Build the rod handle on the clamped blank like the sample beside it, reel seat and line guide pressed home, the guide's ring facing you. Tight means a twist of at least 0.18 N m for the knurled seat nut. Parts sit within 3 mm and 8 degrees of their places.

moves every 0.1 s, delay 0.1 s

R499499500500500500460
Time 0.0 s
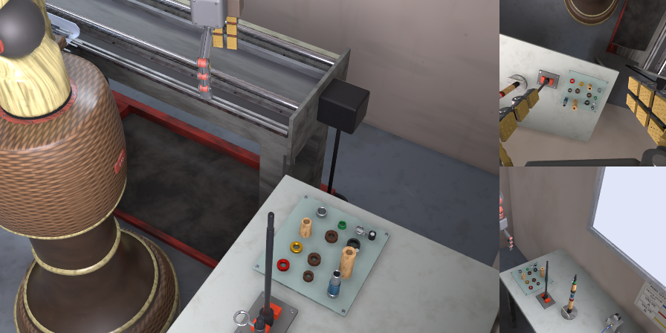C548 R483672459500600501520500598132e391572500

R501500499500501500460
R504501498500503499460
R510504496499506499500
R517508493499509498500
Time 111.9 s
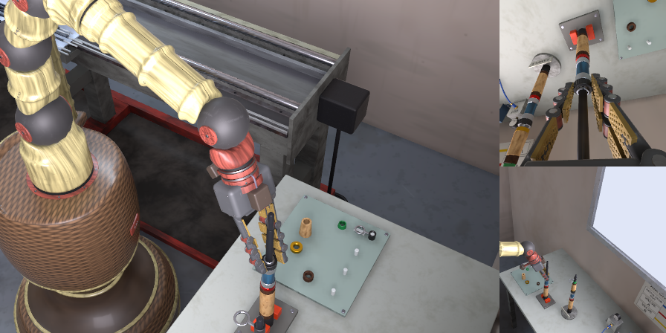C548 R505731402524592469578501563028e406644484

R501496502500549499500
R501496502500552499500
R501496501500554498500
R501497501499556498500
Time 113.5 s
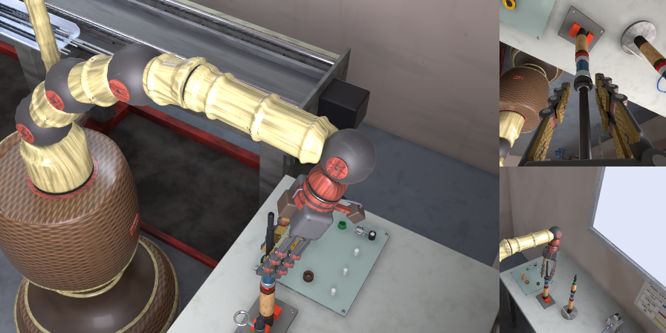C548 R507730401461592497506500400042e446673460

hold
hold
R499498502500489500500
R499499502500475500500
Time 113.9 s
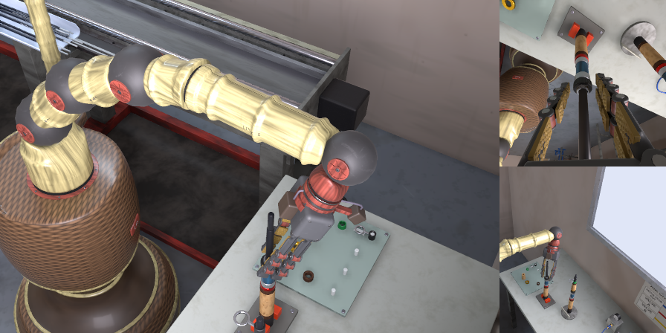C548 R507731401461592497506500400042e447673460

R498498504500460500500
R498496504500450500500
R497496504500445500500
R497497503500444500500
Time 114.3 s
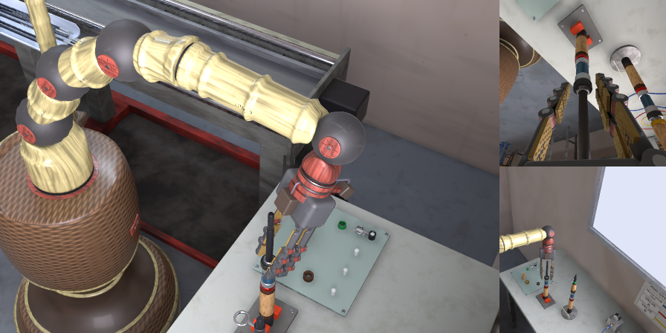C548 R507731401467592479554501416042e439663469

R497498501500444500500
R498498501500444499500
R497498501500444499500
R496498501500446500500
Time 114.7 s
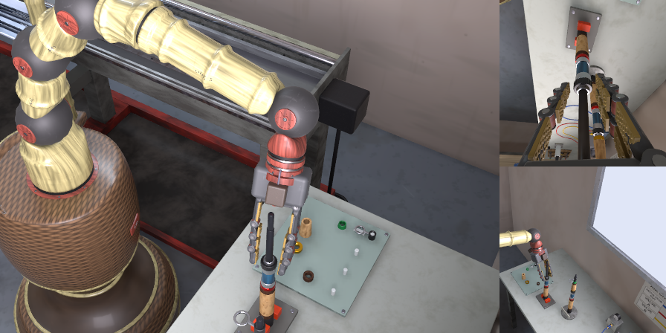C548 R507731402492592462598500480042e422650480

R497498500500450500500
R498498499500454500500
R498498499500456500500
R498498499500457500500
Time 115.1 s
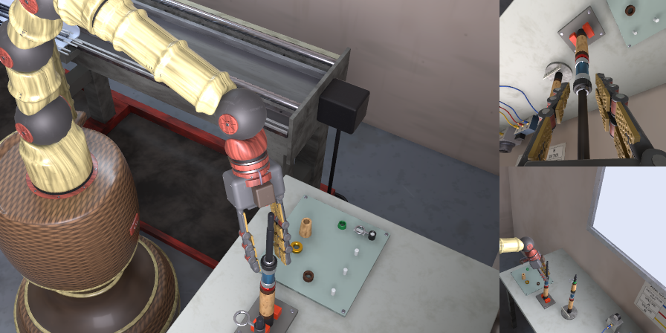C548 R506731402520592466586500550042e408644484

R498498499500458501500
R498498499500457501500
R499499499500455500500
R498499499500454500500
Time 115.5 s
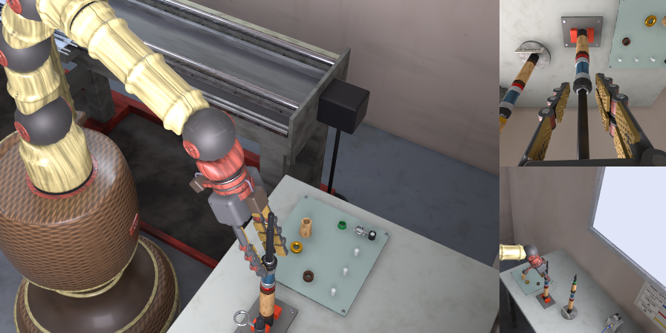C548 R505731401536592486535500594042e405645479

R499499499500451500500
R500499500500448500500
R501499500500445500500
R501499500500445501479
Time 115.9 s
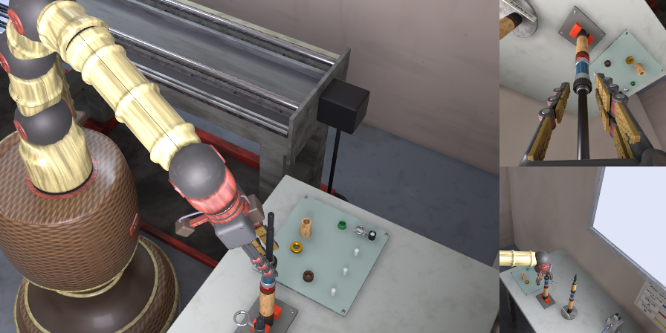C548 R505731400538592510475500597042e409649470

R500499501500454501500
R500499501500466500500
R499498502500481500500
R498498502
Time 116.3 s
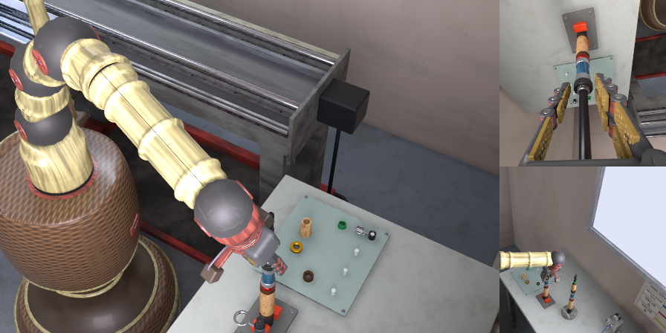C548 R506731400524592531421500562036e420658457

hold
hold
hold
R499498502500500500490
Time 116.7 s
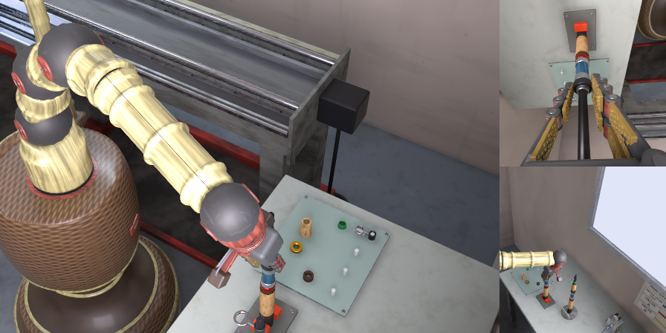C548 R506731400522592533417500557028e421659456

hold
hold
R498498502500513500500
R497498502500527500500
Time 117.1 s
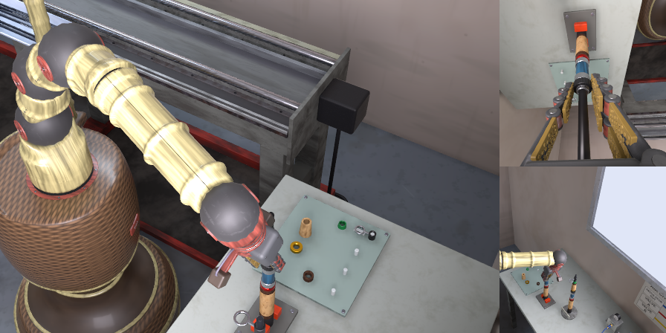C548 R506731400522592532418500557028e421659456

R497498502499542499500
R497498503500552500500
R497498503500556500500
R498498503501554500500
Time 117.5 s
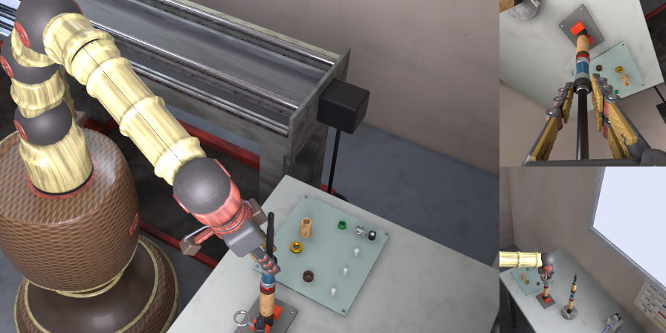C548 R505731400538592512468501595028e411650467

R498498503501550500500
R498497503501546500500
R499497503501544500500
R499497503501543500500
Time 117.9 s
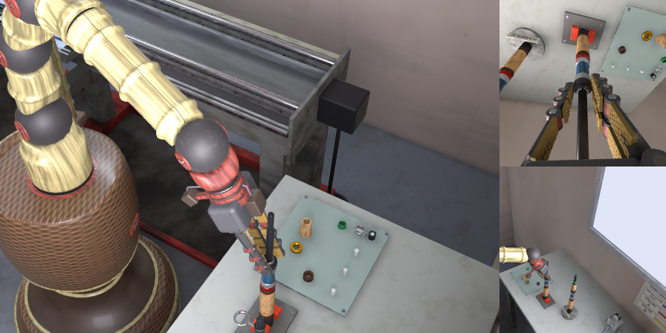C548 R505731401535592482544501590028e404644482

R499497503501542499500
R499497503501542499500
R500497502501543499500
R500497502501544499500
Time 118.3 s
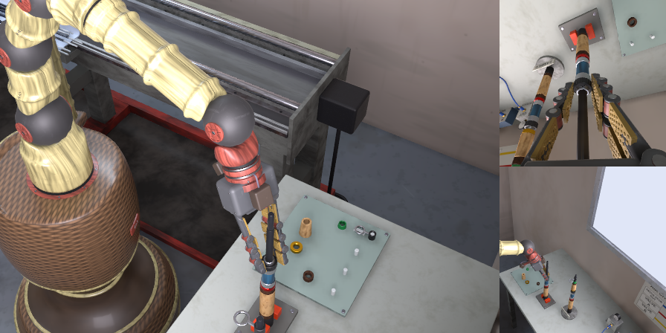C548 R506731402518592466587501549028e409645484

R500497502500546499500
R501497502500551498500
R501497502500556498500
R501497501500559498500
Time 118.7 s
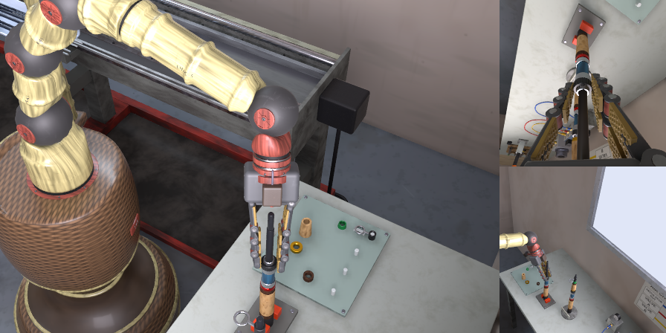C548 R506731402495592461600501490028e418648482

R501497501499556498500
R500497501499546498500
R500497501499534498500
R499497500499524499500
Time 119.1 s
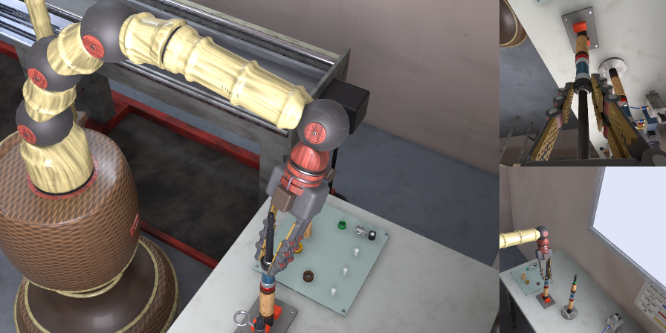C548 R507731401470592476565501424028e437661472

R499497501499518499500
R499497501499513499500
R499497501499509500500
hold
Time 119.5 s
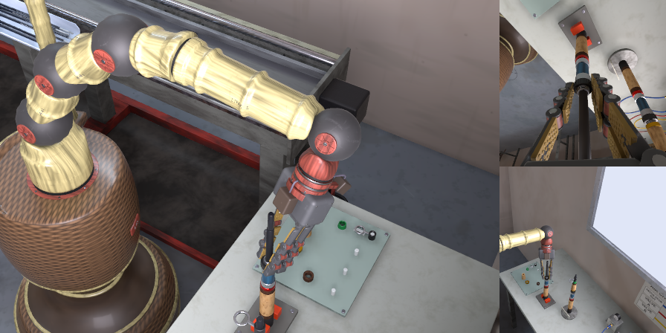C548 R507731401466592481550500413028e440664469

R499497501500503500500
R499497501500502500500
hold
R499497501499501500515
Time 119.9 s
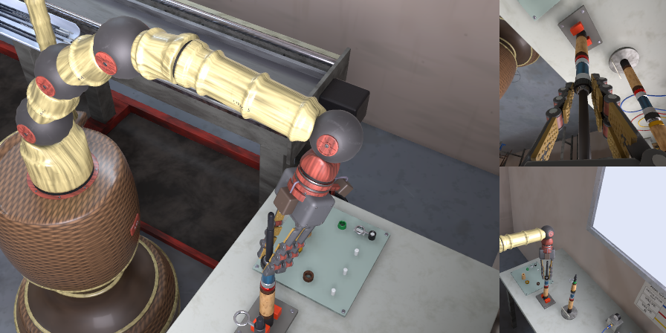C548 R507731401466592481548500412027e440664468

hold
hold
hold
hold
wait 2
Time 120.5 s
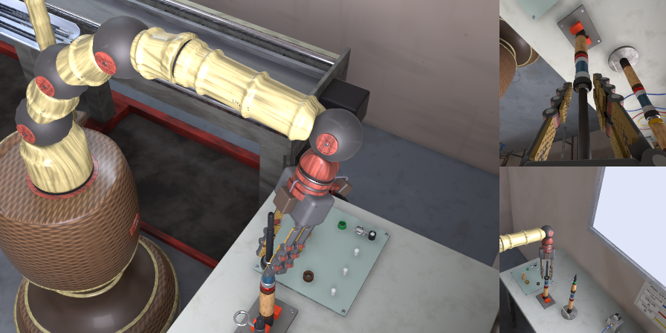C548 R507731401466592481548500412042e440664468

hold
R498499502500496500500
R498498502500485500500
R498497502500472500500
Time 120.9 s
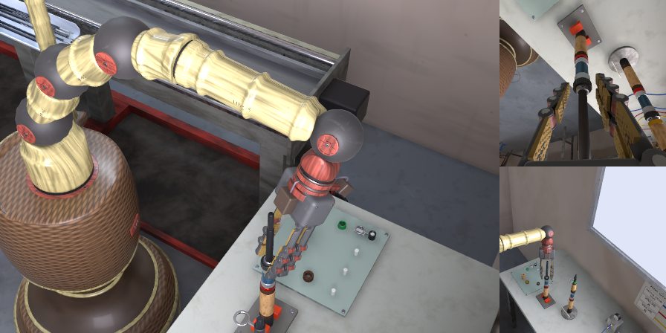C548 R507731401467592480551500414043e439663470

R498496503500456500500
R497498503500445500500
R496497502500440500500
R496497501500443500500
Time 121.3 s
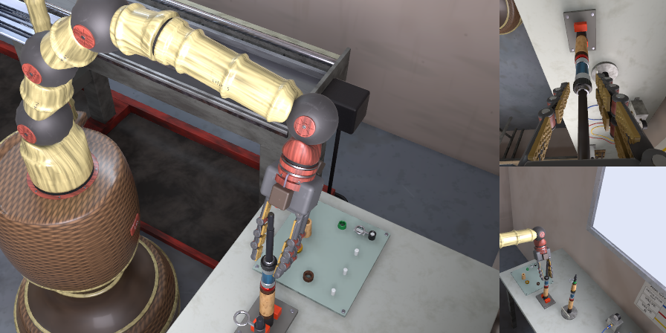C548 R507731402482592466588500453043e428654477

R498498500500453500500
R498499502500467500500
R498500506500483500500
R497500513
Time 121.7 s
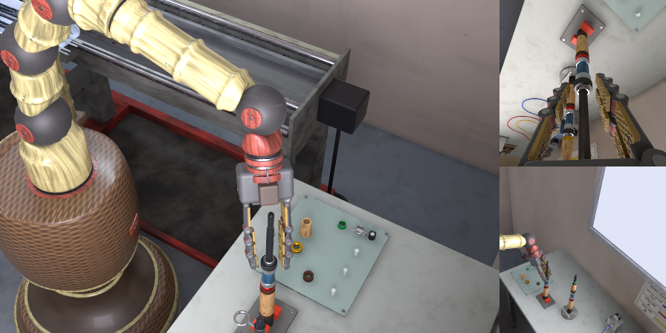C548 R506731402507592462598500519043e414647483

R495502524
R496504530500497500500
R503508528500485502500
R512513521501472504500
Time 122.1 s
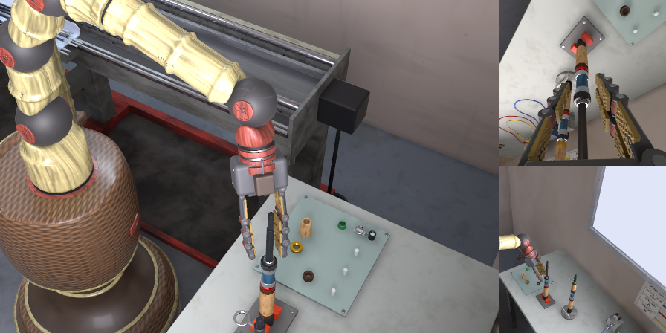C548 R505733412510592462596500527043e409644489

R521521515502464505500
R524524513502461505500
R519522514502459505500
R513519516502458505500
